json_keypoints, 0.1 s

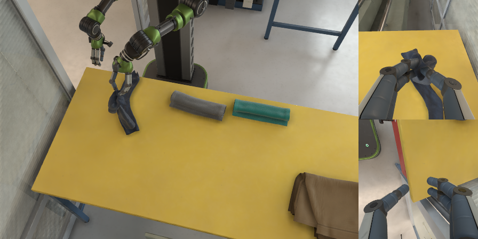R 321 -288 871, 41 0 -91, 91 0 41, 34, tips 0 -26 145, 12 25 146, -12 25 147. L 609 -35 1087, 74 0 -67, -7 -99 -8, 0, tips 0 10 145, 12 -5 147, -12 -5 147. Base. Camera 1323 444 2328, -45 -14 -88, -24 97 -3
{"right": {"points": [271.6, -288.6, 980.7, 295.8, -288.2, 860.1, 345.3, -288.4, 882.2], "thumb": [0.0, -26.4, 145.4], "index": [11.5, 24.9, 146.4], "middle": [-11.5, 25.0, 146.6]}, "left": {"points": [519.8, -35.1, 1167.5, 607.8, -45.0, 1085.9, 609.3, -25.2, 1087.5], "thumb": [0.0, 9.8, 145.3], "index": [11.5, -5.0, 146.7], "middle": [-11.5, -5.5, 147.0]}, "base": [0.0, 0.0, 0.000]}

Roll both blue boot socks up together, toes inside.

{"right": {"points": [271.6, -288.7, 980.7, 296.0, -288.2, 860.2, 345.2, -288.4, 882.2], "thumb": [0.0, -25.7, 145.3], "index": [11.5, 24.4, 146.3], "middle": [-11.5, 24.7, 146.5]}, "left": {"points": [506.0, -51.1, 1149.7, 590.7, -60.7, 1064.6, 592.8, -41.0, 1066.7], "thumb": [0.0, -7.0, 137.3], "index": [11.5, 8.0, 140.4], "middle": [-11.5, 8.2, 140.6]}, "base": [-0.1, 0.0, 0.000]}
